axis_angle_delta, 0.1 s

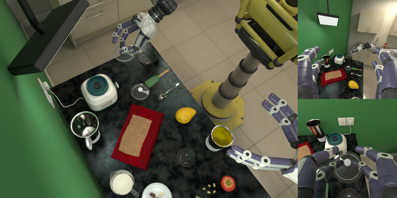R 838 -329 1061, 81 3 -59, 3 -100 0, 60, tips 29 -44 234, 29 42 234, -29 25 232, -29 -25 232. L 676 413 1395, 36 -93 -7, -93 -36 8, 202, tips 29 117 235, 29 -117 234, -29 -117 234, -29 117 234. Camera 1149 446 2122, -25 -35 -90, -88 47 6

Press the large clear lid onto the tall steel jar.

right position: 0.0 0.0 0.5; rotation: 0.62 0.33 0.71 0.1; gripper: 6.0; thumb: 0.0 0.0 0.0; index: 0.0 0.0 0.0; middle: 0.0 -0.8 -0.3; ring: 0.0 0.8 -0.2
left position: 0.0 0.1 0.4; rotation: -0.93 -0.06 0.35 0.1
